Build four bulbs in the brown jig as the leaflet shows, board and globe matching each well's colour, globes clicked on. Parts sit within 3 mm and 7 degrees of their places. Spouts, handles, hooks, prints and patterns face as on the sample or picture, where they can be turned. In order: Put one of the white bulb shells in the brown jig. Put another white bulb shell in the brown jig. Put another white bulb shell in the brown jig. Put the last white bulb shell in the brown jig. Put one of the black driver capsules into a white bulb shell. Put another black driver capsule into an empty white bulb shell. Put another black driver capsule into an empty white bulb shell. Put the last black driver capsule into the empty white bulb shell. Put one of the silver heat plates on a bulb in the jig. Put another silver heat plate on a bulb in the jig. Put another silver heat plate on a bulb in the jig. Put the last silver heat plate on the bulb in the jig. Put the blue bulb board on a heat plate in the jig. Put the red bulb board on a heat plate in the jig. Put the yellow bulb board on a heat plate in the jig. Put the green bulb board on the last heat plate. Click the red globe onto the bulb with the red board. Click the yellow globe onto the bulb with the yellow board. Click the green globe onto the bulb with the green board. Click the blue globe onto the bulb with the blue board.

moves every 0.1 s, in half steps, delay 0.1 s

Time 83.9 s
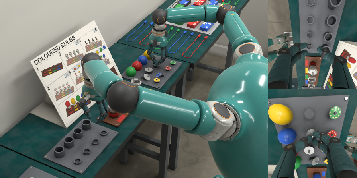C534 R529771707500600500588500453000t500491646i512509647m488505646e604710709 L464751576500600500412500547025t500522646i512479647m488479646e492680507

R499482498
R496462493t500504499i500497499m500497499
R482456464e484484495
R465462432e462486492
R455468413500500500500i500496498e447490489
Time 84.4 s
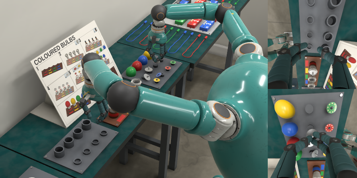C534 R527764702500600500588500453000t500492645i512509647m488503646e602708709 L464751576500600500412500547025t500522646i512479647m488479646e492680507

R450474406
R451480404498500501500
R451480404
R451482404
R449482405e425494467
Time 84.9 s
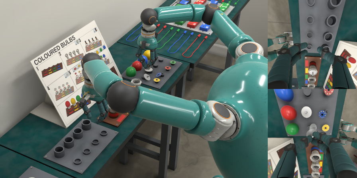C534 R514757676500600500588500453000t500492645i512509647m488503646e585707704 L464751576500600500412500547025t500522646i512479647m488479646e492680507

R449484405e426492461
R451486404498500501500e425492455
R451488404e427492450
R451490404
R451492404
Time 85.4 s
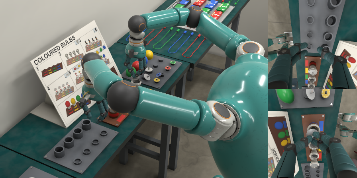C534 R500753647500600500588500453000t500492645i512509647m488503646e561705689 L464751576500600500412500547025t500522646i512479647m488479646e492680507

R451494404
R453500412
R458506423
R474514448e470498459
R487520475e486502480
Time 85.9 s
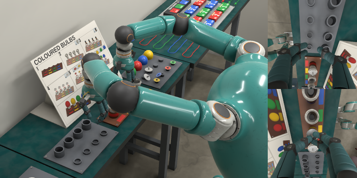C534 R489754626500600500588500453000t500492645i512509647m488503646e547705672 L464751576500600500412500547025t500522646i512479647m488479646e492680507

R495514491
hold
hold
hold
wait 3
R497506499499500498500
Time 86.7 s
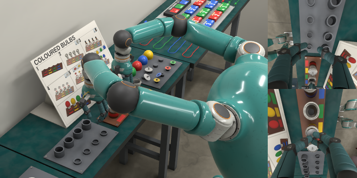C534 R488756624499600499588501453000t500492645i512509647m488503646e546706672 L464751576500600500412500547025t500522646i512479647m488479646e492680507

R496510500498500496500
R496512500
R496512502499500498500
R500512500
R500510500
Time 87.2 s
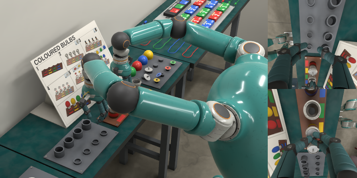C534 R488759624501600498588498453000t500492645i512509647m488503646e546707671 L464751576500600500412500547025t500522646i512479647m488479646e492680507

hold
hold
hold
R500502500t500501500i500498500m500499500
R500504500t500499500i500499500m500499500
Rt500499500i500501500m500502500
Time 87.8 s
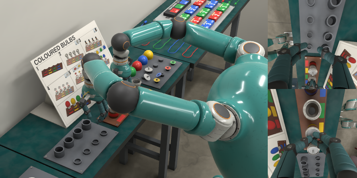C534 R488760624501600498588498453000t500492645i512509647m488503646e546708671 L464751576500600500412500547025t500522646i512479647m488479646e492680507

Rt500497500i500503500m500503500
Rt500496500i500504500m500505500
Rt500492500i500508500m500512501
Rt500490500i500510500m500515501
Ri500507500m500512500
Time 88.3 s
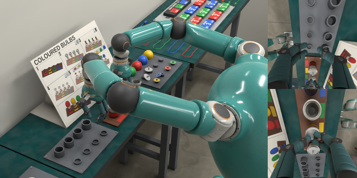C534 R488760624501600498588498453007t500487646i512513647m488508646e546708671 L464751576500600500412500547025t500522646i512479647m488479646e492680507

R500490500t500493500i500505500m500508500
R500472500
R503450505t500499500
R508436516
R518446540
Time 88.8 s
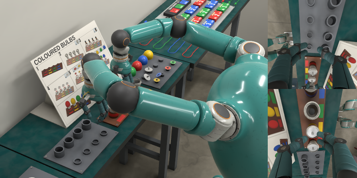C534 R488752625501600498588498453025t500478645i512520647m488521647e547704671 L464751576500600500412500547025t500522646i512479647m488479646e492680507

R534476570e538486552
R543498588e554496567
R544508594502500499500e559502567
R544512594502500499500
R543514593
